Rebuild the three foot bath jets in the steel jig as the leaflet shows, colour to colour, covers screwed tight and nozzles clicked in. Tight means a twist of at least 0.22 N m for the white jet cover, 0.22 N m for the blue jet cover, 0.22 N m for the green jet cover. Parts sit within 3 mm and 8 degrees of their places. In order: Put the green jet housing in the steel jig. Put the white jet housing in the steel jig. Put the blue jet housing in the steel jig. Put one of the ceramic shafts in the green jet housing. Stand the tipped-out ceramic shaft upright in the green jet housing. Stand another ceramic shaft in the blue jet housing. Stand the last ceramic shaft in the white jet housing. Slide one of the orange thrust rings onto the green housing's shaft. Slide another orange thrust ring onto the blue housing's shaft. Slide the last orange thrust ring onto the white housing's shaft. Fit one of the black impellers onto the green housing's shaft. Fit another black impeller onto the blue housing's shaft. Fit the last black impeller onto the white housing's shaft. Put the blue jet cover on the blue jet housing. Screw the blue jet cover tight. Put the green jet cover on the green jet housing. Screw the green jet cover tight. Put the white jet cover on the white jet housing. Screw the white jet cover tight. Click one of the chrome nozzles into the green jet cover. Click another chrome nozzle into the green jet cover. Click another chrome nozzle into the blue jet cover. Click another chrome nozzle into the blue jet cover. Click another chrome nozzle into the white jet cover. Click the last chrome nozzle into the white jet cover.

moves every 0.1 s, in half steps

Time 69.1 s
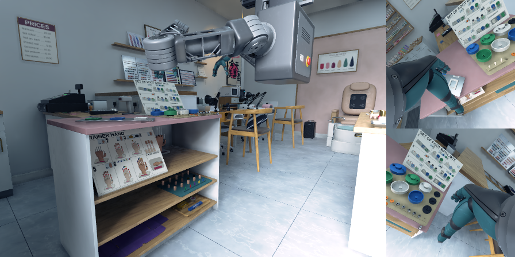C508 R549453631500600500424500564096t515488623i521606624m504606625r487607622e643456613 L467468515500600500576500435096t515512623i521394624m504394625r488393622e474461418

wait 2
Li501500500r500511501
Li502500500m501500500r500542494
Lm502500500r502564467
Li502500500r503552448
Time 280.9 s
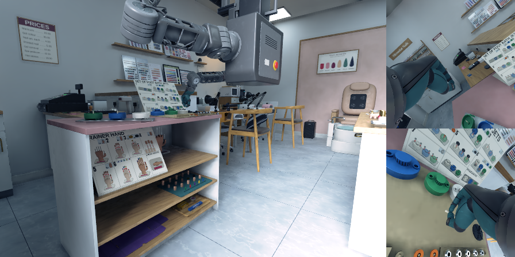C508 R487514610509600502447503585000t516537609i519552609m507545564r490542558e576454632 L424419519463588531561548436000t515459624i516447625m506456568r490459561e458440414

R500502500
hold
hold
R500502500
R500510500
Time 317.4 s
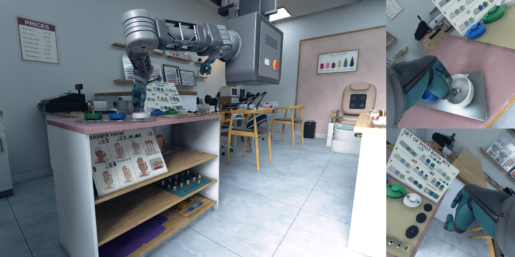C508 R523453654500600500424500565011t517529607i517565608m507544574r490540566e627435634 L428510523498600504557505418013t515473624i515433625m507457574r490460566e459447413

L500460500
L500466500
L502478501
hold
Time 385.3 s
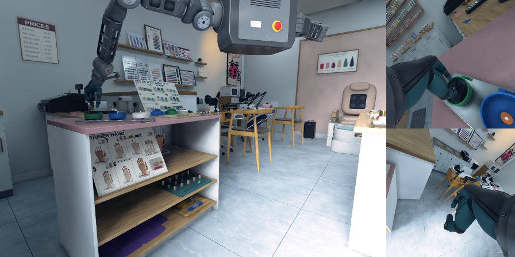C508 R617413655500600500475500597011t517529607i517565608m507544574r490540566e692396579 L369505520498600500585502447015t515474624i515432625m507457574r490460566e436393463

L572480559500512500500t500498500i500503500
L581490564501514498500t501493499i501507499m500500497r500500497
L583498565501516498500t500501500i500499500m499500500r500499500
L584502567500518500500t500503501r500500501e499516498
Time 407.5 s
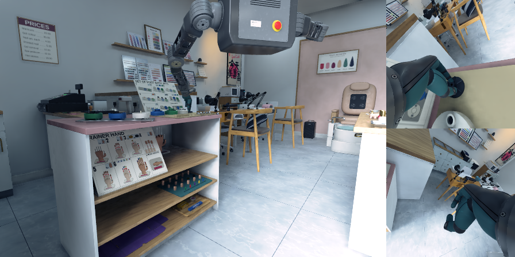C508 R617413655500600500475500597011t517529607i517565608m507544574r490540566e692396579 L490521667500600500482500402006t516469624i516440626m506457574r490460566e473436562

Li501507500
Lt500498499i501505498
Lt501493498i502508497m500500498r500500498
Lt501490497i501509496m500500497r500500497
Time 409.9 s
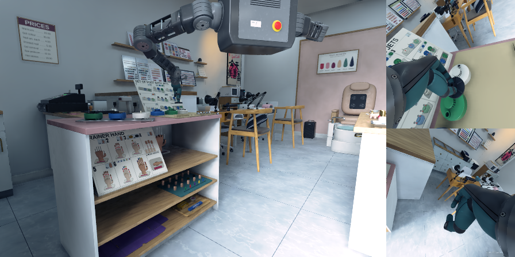C508 R617413655500600500475500597011t517529607i517565608m507544574r490540566e692396579 L471501621499600501495501400004t515468624i516442626m506456563r490458556e434420523

L459496400498490499500
L457496401498490499500
L457494401498490499500
L459494402500490500500
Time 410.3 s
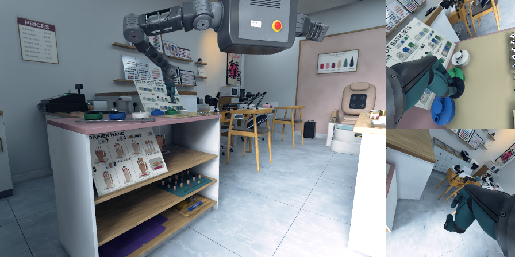C508 R617413655500600500475500597011t517529607i517565608m507544574r490540566e692396579 L462499600500600500503500400004t515468624i516442626m506456563r490458556e429415502

L459496402500490500500t502490497m500499500r500499499
L457496399498490499500
L457494401498490499500
L457494401498490499500
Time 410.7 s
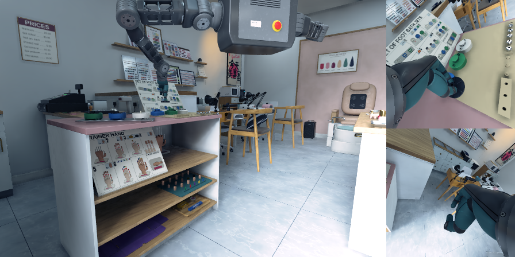C508 R617413655500600500475500597011t517529607i517565608m507544574r490540566e692396579 L453498578500600500511500401004t516468624i516442626m506455563r490457555e429406481

L459496400500492500500e523458411
L459496400500492500500e531460411
L459494400500492500500
L457494399498492499500
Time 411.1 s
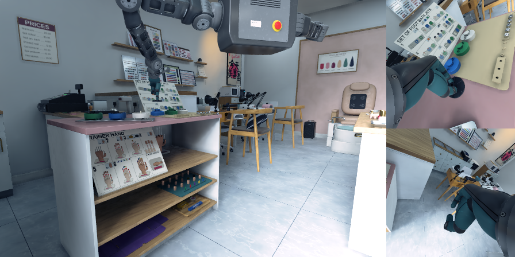C508 R617413655500600500475500597011t517529607i517565608m507544574r490540566e692396579 L444497556500600501517501401004t516468624i516442626m506455563r490457555e436396462

L457496401498492499500
L459496402500492500500
L462500405500494500500
L463504414498494499500
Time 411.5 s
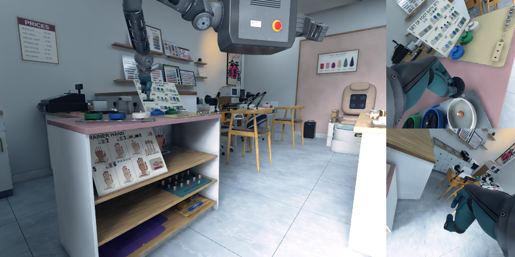C508 R617413655500600500475500597011t517529607i517565608m507544574r490540566e692396579 L436496537500600501522501402004t516468624i516442626m506455563r490457555e445386449

L466510425
L471518437500496500500
L481526452
L490532472
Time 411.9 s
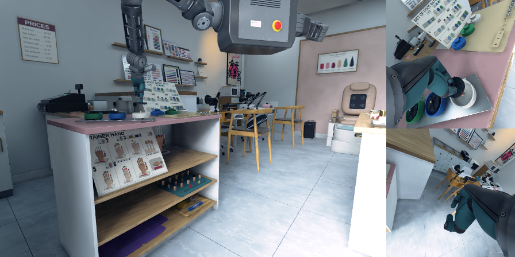C508 R617413655500600500475500597011t517529607i517565608m507544574r490540566e692396579 L430501523500600500525500403004t516468624i516442626m506455563r490457555e449383445

L495530488
L499524498
L500516500
hold
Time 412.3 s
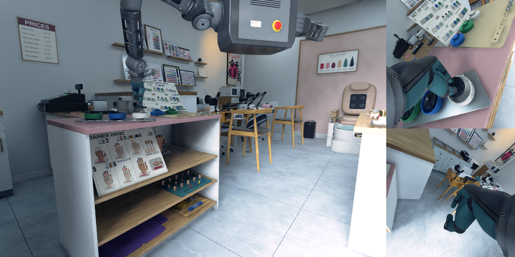C508 R617413655500600500475500597011t517529607i517565608m507544574r490540566e692396579 L429506522500600500525500403004t516468624i516442626m506455563r490457555e449388444

hold
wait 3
L499504502
L499510504
L499510504
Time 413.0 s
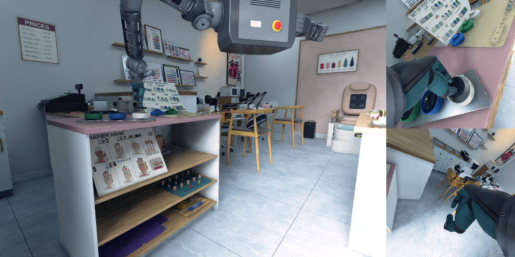C508 R617413655500600500475500597011t517529607i517565608m507544574r490540566e692396579 L429506522500600500525500403004t516468624i516442626m506455563r490457555e448389444

L498508501
hold
L499500502502500501500
hold
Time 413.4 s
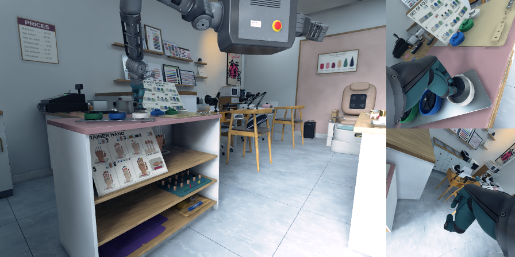C508 R617413655500600500475500597011t517529607i517565608m507544574r490540566e692396579 L429508523500600501525501403004t516468624i516442626m506455563r490457555e448390444

hold
hold
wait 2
L500502500
L500504500t500491497
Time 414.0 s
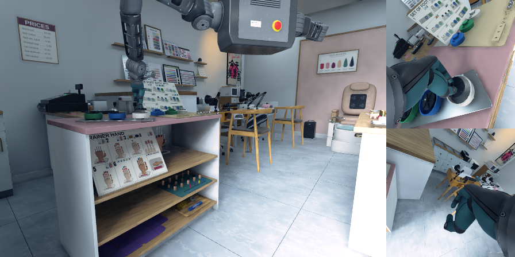C508 R617413655500600500475500597011t517529607i517565608m507544574r490540566e692396579 L429508523500600501525501403004t516468624i516442626m506455563r490457555e448391444

L500504500
L498504501
hold
L498502501
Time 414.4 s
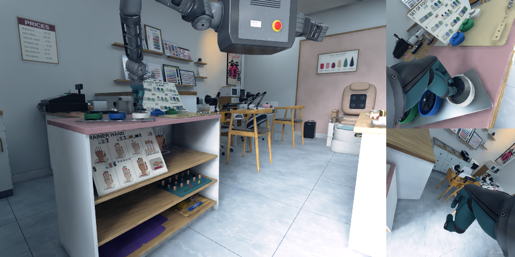C508 R617413655500600500475500597011t517529607i517565608m507544574r490540566e692396579 L429509523500600501525501403004t516468624i516442626m506455563r490457555e448392444

L500504500
L500506500
L501506498
L500508500
